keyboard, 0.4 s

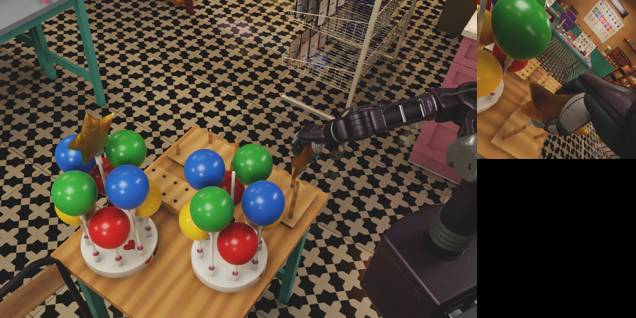R 211 901 845, -8 99 6, -82 -10 56, 33, tips 13 14 104, 18 60 105, 4 60 105, -10 59 102, -23 57 92. Base. Camera 1204, 3 74 67, 100 -4 0

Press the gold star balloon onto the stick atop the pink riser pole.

> a15 r67 s34 x15
